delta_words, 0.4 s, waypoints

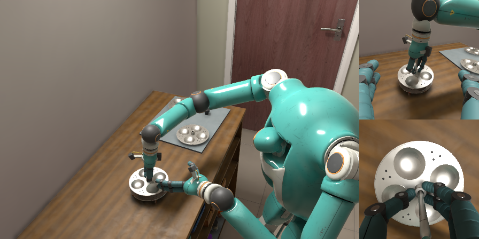R -156 1010 998, -12 99 3, -9 -4 100, 9, tips 0 -14 145, 12 12 146, -12 12 146. L -38 871 874, -63 25 73, 76 -1 65, 126, tips 0 75 145, 12 -74 147, -12 -74 147. Base. Camera 1091, -2 58 81, 100 3 0

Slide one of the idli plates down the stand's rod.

R down 1 tipaway 0 open 4t500497500i500503500m500503500 L right 0 B501500501
